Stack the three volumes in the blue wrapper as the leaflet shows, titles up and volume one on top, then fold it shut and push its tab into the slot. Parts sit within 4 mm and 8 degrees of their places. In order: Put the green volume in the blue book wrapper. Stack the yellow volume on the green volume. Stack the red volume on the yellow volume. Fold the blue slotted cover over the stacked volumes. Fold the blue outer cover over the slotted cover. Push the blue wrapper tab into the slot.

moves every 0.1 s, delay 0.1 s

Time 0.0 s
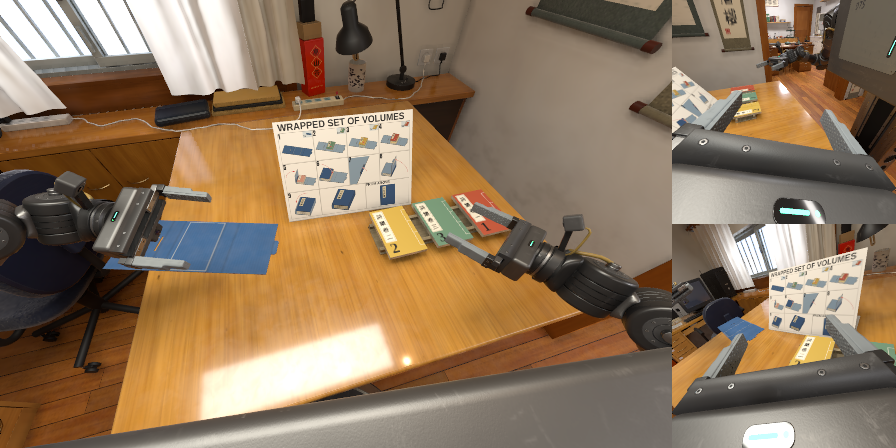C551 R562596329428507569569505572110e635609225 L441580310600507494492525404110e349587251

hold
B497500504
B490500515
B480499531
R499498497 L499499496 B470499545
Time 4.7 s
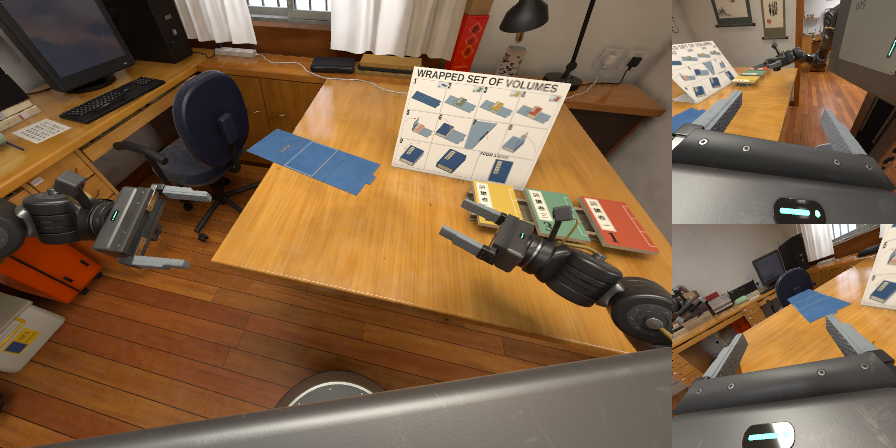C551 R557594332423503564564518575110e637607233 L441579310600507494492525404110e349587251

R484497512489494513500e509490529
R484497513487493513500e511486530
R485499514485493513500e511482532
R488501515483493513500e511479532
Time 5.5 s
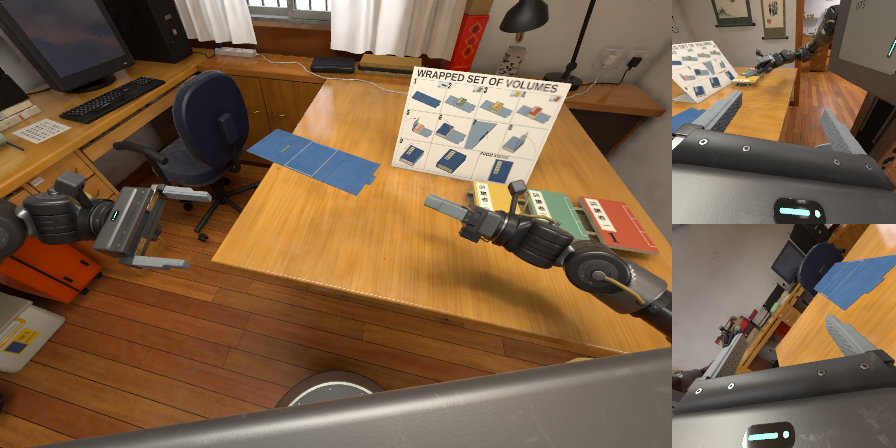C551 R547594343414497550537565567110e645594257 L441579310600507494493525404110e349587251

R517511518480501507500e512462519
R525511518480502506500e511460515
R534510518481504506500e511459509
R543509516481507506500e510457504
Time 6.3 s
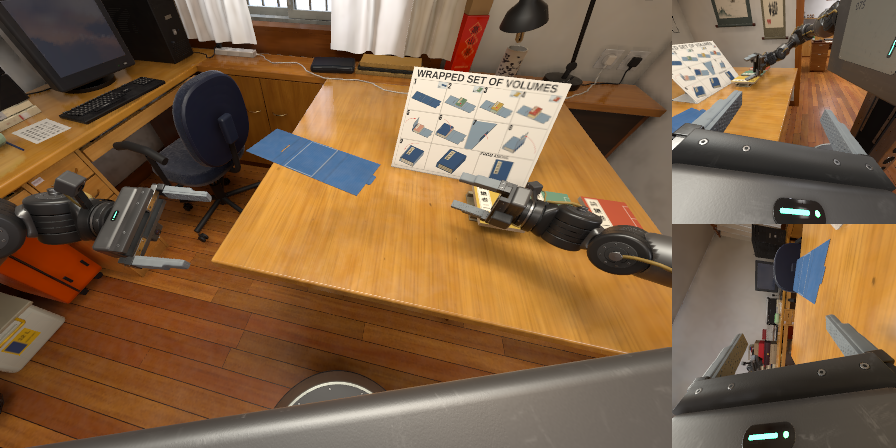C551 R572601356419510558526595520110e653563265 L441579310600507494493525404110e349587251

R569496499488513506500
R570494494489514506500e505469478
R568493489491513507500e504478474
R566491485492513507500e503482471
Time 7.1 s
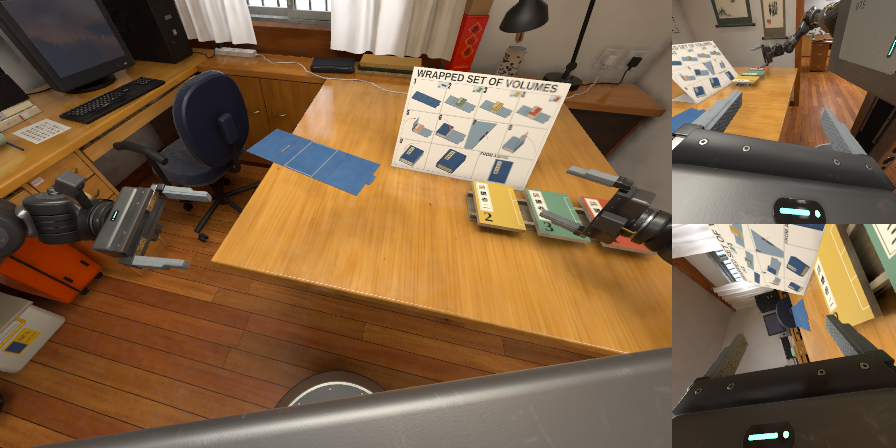C551 R622597351439516578510599487110e656542246 L441579310600507494492526404110e349587251

R537495479497508505500e499494480
R529496482497507504500e499494484
R522497485498505504500e498495487
R516498489499504503500e499499490
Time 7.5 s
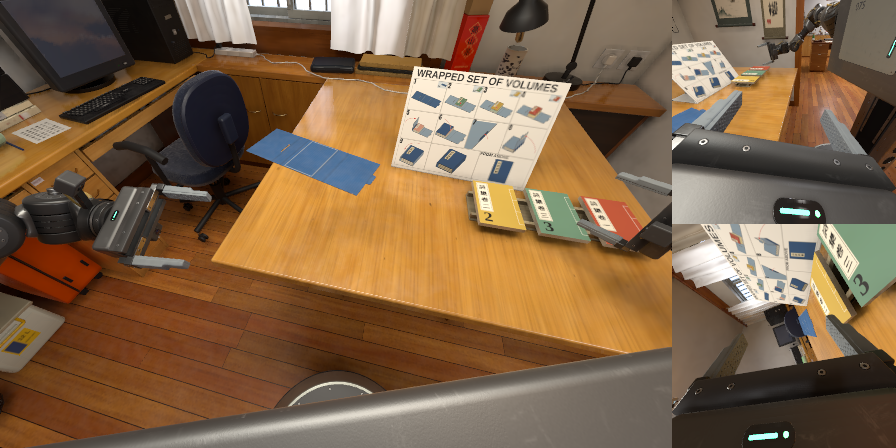C551 R639594341449516584499598481110e656539238 L441579310600507494492525404110e349587251

R510499493
hold
hold
hold
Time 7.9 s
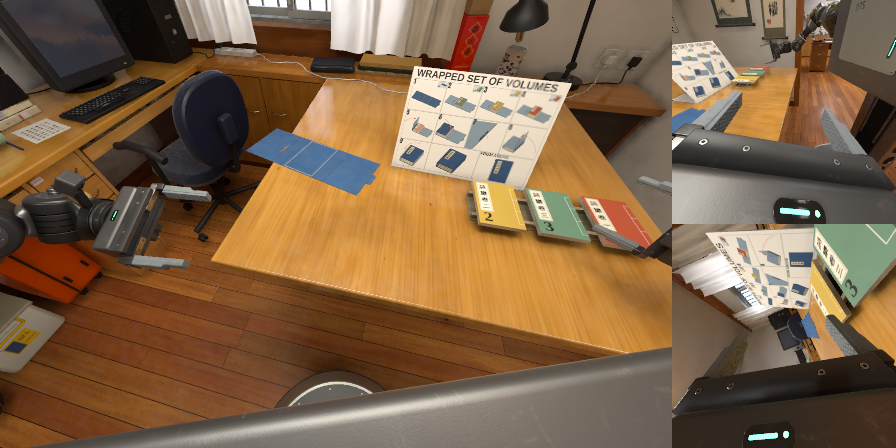C551 R644593338451515586495598480110e656538235 L441579310600507494492525404110e349587251

R500507500500500500493 L503491522497493503486
R501513500499500500486 L506483544494487506472
R501518501 L507481559492483507500
R501518502500500500492 L506486562492482508460
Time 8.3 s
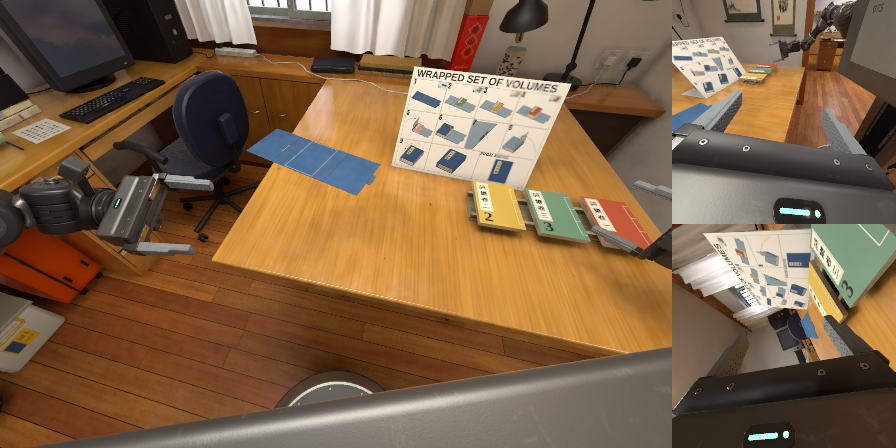C551 R644595338451516586496598480097e656540237 L442576318599511502499522402107e351586257

R501518501 L504490563492482508500
R501517500500500500493 L502493563492482508475
R501518500 L501497564491482508500
R501518500500500501493 L500501565491481508485
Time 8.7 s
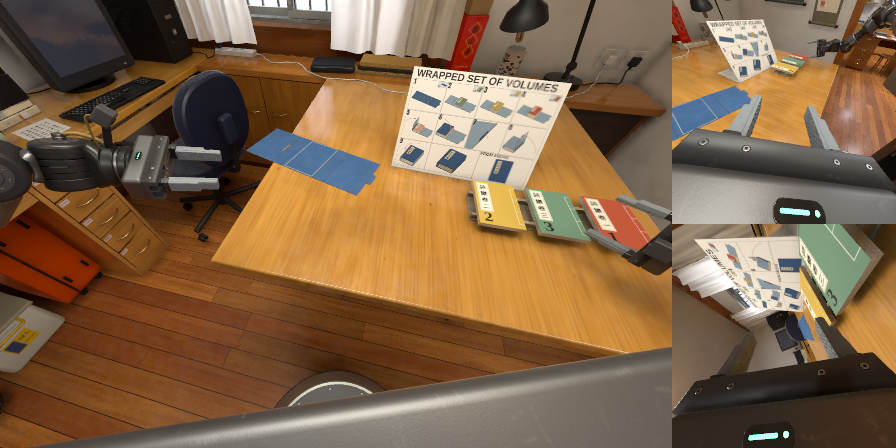C551 R645602338451516586496598480083e656544241 L444572339596521520518513402060e356581272

R501517500 L499506564492481508500
R500516500 L497509563492482508485
R500510501 L496514562492482508500
L495519561492482509486
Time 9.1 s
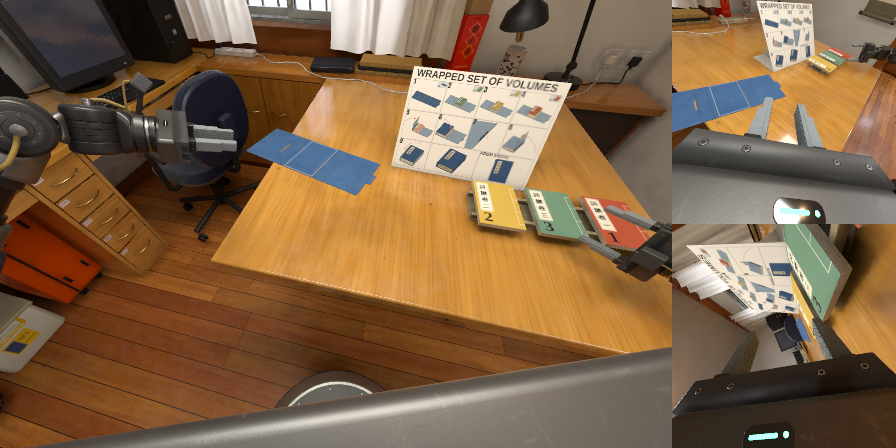C551 R645609338451515586495598480075e657549246 L443573367584535541542504409025e364575286

R500501500 L494527558492481509500
L492532552492481508489
L492537540493483507500
L494537527494486507500
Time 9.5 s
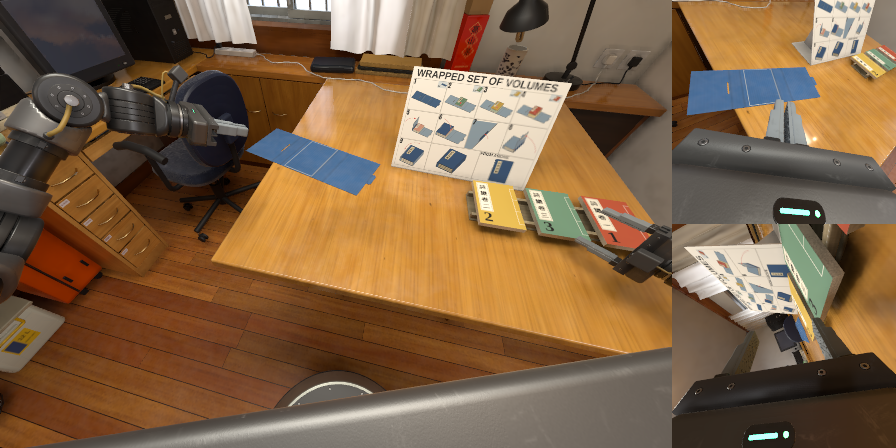C551 R645611339451515586495598480075e656549247 L441583390568549554562500422000e374569298

L496526514496491505500
L498512505
hold
hold
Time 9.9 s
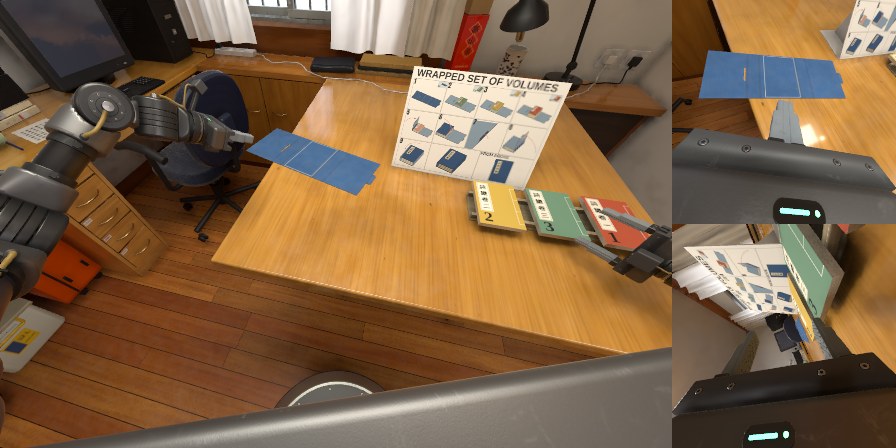C551 R645611338451515586495598480075e656549247 L440593397558556559572500430000e378570301

hold
R498514501
R497526501
R496530501
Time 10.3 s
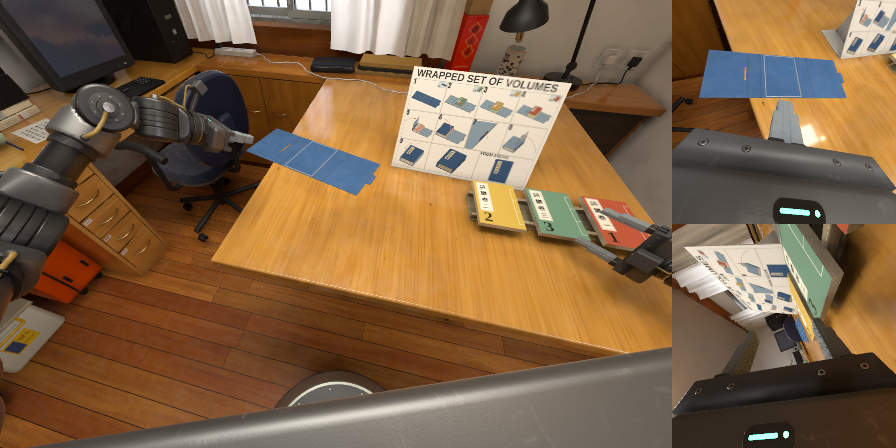C551 R645612339451515586495598480075e657550248 L440593397558556559572500430000e378570301

R499523502
R501513509
R503505516
R505501522
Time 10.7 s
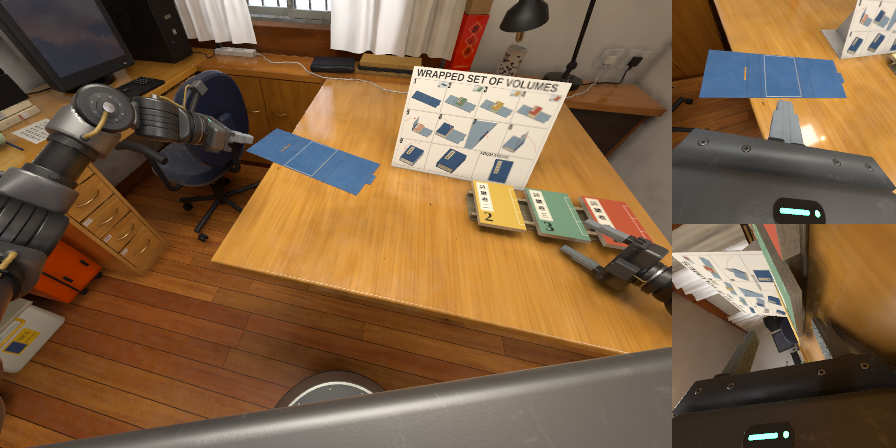C551 R644622340451515586495598479075e655558257 L440593397558556559572500430000e378570301

R505500521
R503500514
hold
hold
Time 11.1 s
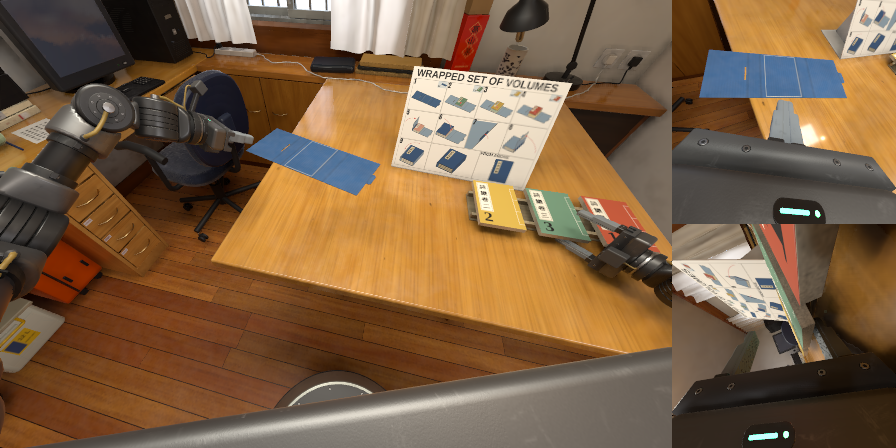C551 R646622347451515586495598480075e654561261 L440593397558556559572500430000e378570301

R500499500500500500460
R500499500500500500460
R500500500500500500460
hold
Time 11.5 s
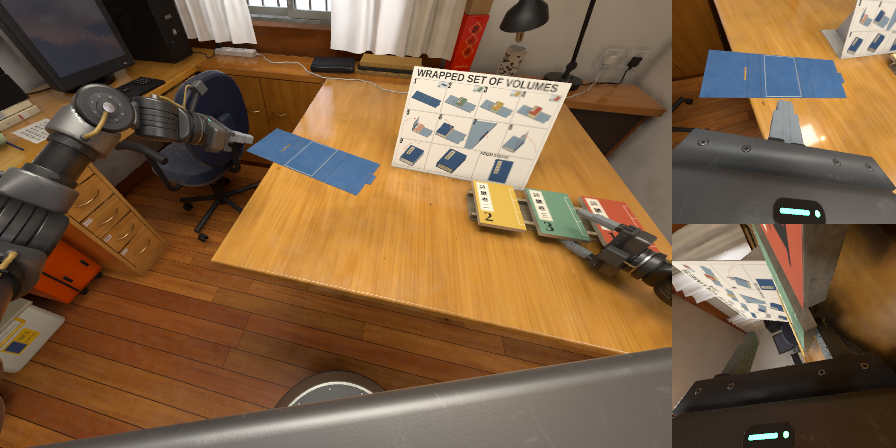C551 R646622348451515586495598480068e654561261 L440593397558556559572500430000e378570301

R500500500500500500460
R500499500500500500460
R500499500500500500465
hold
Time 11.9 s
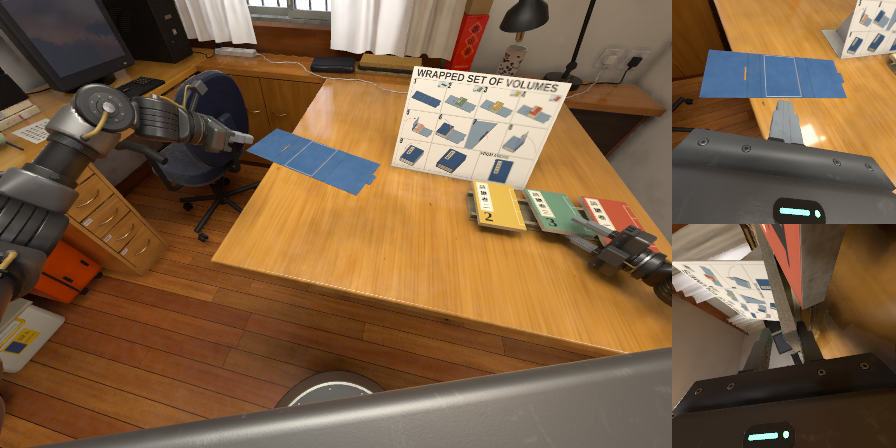C551 R646622348451515586495598480028e654561261 L440593397558556559572500430000e378570301

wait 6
R500500499
hold
hold
R498484501
R493469503499501500500
